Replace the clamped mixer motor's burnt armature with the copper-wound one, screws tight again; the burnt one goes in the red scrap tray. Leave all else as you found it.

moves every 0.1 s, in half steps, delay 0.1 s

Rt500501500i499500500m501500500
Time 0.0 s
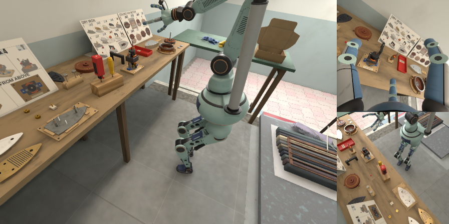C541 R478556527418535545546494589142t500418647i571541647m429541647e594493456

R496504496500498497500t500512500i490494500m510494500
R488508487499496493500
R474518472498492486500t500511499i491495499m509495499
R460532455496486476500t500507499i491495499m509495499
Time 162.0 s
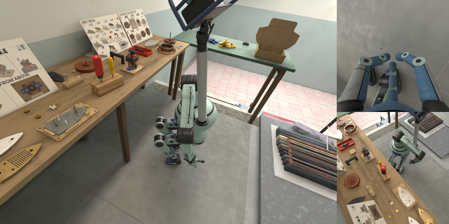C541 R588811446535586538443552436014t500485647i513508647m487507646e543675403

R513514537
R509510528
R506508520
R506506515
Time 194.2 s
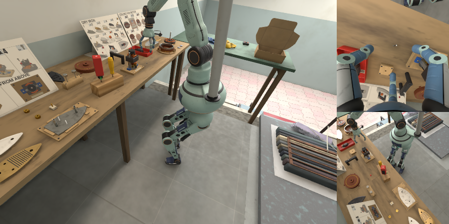C541 R469615573500600499439499421107t500438648i553531648m447530648e514506516

Rt500482498i518510498m482511498
Rt500488498
Rt500492499
hold
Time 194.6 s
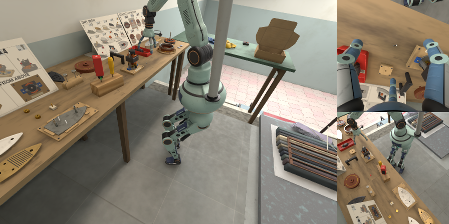C541 R469615573500600499439499421142t500419647i570540647m430541647e514506516

Rt500499500m499500500
Rt500513500i490494500m511493500
Ri489494500
Rt500511499i490494500m510494500
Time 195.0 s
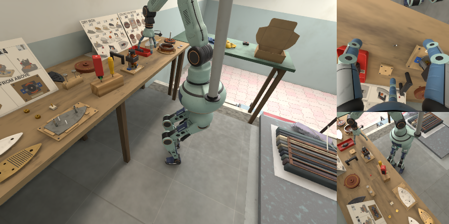C541 R469615573500600499439499421135t500424648i565538647m435538647e514506516

Rt500507499i491495499m509495499
Rt500506500i490494500m510494500
Rt500506500i490494500m510494500
Rt500506500i489494500m511494500
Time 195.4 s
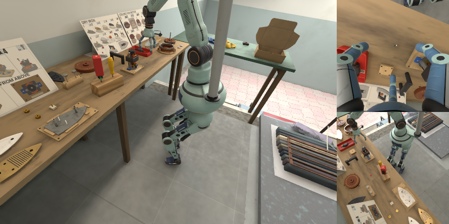C541 R469615573500600499439499421106t500435647i552530647m449530647e514506516

Rt500507500i490494500m511494500
Rt500508500i490494500m511494500
Rt500509500i490494496m511494496
Rt500509500i490494493m510494492
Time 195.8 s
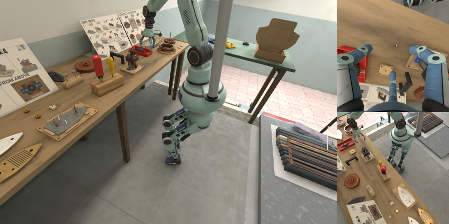C541 R469615573500600499439499421081t500444647i540523646m461522646e514506516

Rt500509500i489494488m510494488
Rt500509499i495498494m504498494
Rt500512493i496498494m503498494
Rt500512490
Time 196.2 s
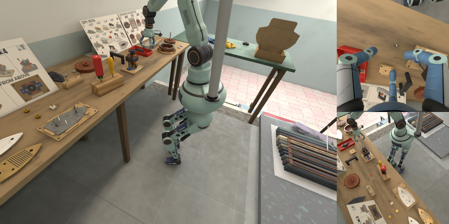C541 R469615573500600499439499421061t500454646i530518636m470517636e514506516

Rt500511490i500500499m500500499
Rt500506498i496498497m504498498
Rt500498502i500500499m501500500
Rt500500499
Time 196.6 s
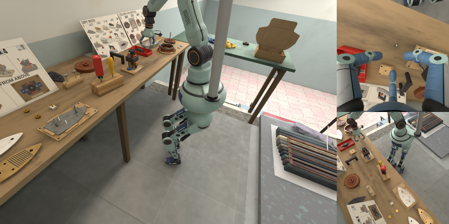C541 R469615573500600499439499421048t500466638i527516633m473516633e514506516

Rt500501498i500499500m501500500
Rt500503495i501500500m499500500
hold
Ri501501501
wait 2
R499504498500506500500t500511499i490494499m510494499
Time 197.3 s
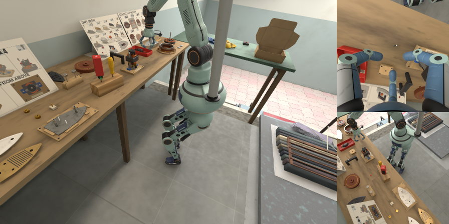C541 R469615573500600499439499421049t500467634i529517634m472516634e514506516

R499506498502514499500
R499512498502526499500m510495499
R496516498500538500500t500506499i495497499
R496520498500546500500t500501500i499499500m501500500
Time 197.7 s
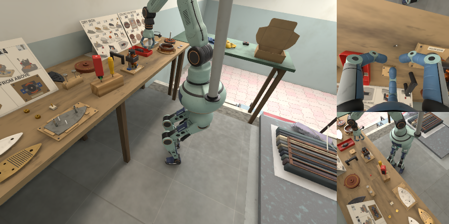C541 R469617573500600500427500431028t500478633i520511633m481511633e514506516

R498520497500550500500t500502499i497498498m502498498
R498520497500552500500t500502500i497498500m502499500
R498520497500552500500t500500499i497499499m503498499
R498520497500552500500t500502501i498499501m501499501
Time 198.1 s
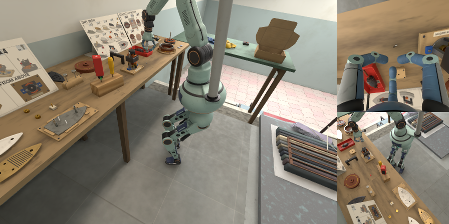C541 R468622572500600500407500463022t500481632i517509632m484509632e512507518

R498518497500552500500t500501500i498499499m502499499
R498518497500552500500i500500501m500500501
R498518497499552498500
R498518497499552498500
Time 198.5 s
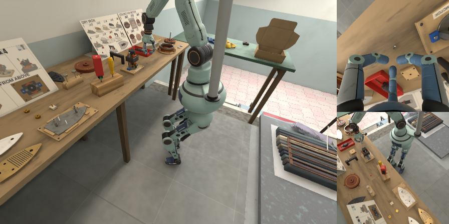C541 R467626571500600499400500503019t500482632i515509632m485509632e511508519

R496518498500550500500
R498518497500550500500
R499518498500552500500
R499520498500552500500
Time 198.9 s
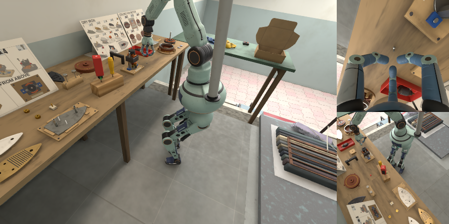C541 R467630571500600499409501541020t500482632i516509633m485509633e509510520

R498520497500552500500
R498518497500552500500
R499518498502552499500
R499520498502552499500
